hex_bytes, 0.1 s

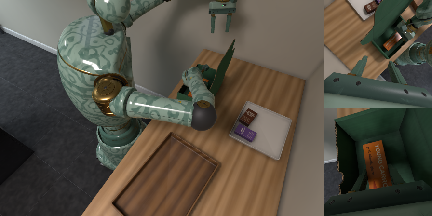R 166 765 686, 26 86 44, 86 0 -51, 55. L 261 521 843, 2 93 -37, -100 -1 -7, 60. Base. Camera 794, -3 81 59, 100 4 0

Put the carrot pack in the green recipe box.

7E67FC83180080080098C800800800800800800757800800800
